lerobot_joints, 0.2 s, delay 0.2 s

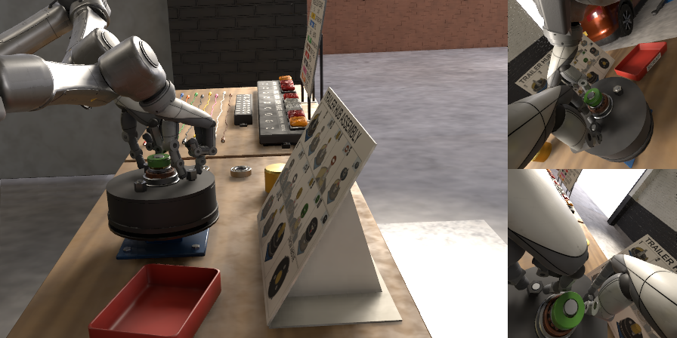R joints 101 50 -86 111 76 -53 53, 649 6 142, 0 0 -100, 78 63 0, 8, tips 16 33 135, 17 67 136, 6 47 80, -11 44 71. L joints 111 62 -99 133 67 -52 77, 562 56 142, 0 1 -100, -87 49 1, 8, tips 16 -35 134, 16 -71 135, 7 -47 80, -11 -43 71. Torso joints 544. Base. Camera 789 -1104 487, -2 95 -30, 100 1 -4
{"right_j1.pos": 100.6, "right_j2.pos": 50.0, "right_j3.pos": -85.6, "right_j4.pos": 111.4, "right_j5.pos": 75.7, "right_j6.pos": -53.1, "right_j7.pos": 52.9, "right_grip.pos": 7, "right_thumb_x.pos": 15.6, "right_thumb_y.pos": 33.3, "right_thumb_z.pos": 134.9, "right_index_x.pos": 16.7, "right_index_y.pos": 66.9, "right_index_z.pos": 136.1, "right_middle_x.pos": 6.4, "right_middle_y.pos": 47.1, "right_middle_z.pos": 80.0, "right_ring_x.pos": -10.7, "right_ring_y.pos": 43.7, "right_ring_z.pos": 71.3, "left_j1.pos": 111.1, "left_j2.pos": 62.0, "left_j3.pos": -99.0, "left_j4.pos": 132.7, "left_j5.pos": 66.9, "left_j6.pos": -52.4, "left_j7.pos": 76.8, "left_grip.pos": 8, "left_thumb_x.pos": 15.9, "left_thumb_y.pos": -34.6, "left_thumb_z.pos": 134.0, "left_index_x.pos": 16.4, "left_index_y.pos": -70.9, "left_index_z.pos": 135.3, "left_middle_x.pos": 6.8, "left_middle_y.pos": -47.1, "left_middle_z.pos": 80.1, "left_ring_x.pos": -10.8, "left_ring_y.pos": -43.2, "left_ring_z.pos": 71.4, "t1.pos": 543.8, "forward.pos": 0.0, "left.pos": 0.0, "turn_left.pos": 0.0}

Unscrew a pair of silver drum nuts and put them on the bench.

{"right_j1.pos": 98.3, "right_j2.pos": 50.2, "right_j3.pos": -81.4, "right_j4.pos": 106.1, "right_j5.pos": 92.4, "right_j6.pos": -48.7, "right_j7.pos": 21.0, "right_grip.pos": 0, "right_thumb_x.pos": 17.6, "right_thumb_y.pos": 52.3, "right_thumb_z.pos": 127.9, "right_index_x.pos": 19.7, "right_index_y.pos": 47.9, "right_index_z.pos": 129.1, "right_middle_x.pos": 6.4, "right_middle_y.pos": 47.2, "right_middle_z.pos": 75.6, "right_ring_x.pos": -10.7, "right_ring_y.pos": 43.7, "right_ring_z.pos": 66.0, "left_j1.pos": 112.5, "left_j2.pos": 57.9, "left_j3.pos": -98.6, "left_j4.pos": 133.9, "left_j5.pos": 65.4, "left_j6.pos": -65.8, "left_j7.pos": 98.7, "left_grip.pos": 0, "left_thumb_x.pos": 17.0, "left_thumb_y.pos": -51.7, "left_thumb_z.pos": 128.8, "left_index_x.pos": 18.6, "left_index_y.pos": -51.6, "left_index_z.pos": 129.8, "left_middle_x.pos": 6.8, "left_middle_y.pos": -47.1, "left_middle_z.pos": 76.1, "left_ring_x.pos": -10.8, "left_ring_y.pos": -43.2, "left_ring_z.pos": 66.7, "t1.pos": 543.8, "forward.pos": 0.0, "left.pos": 0.0, "turn_left.pos": 0.0}
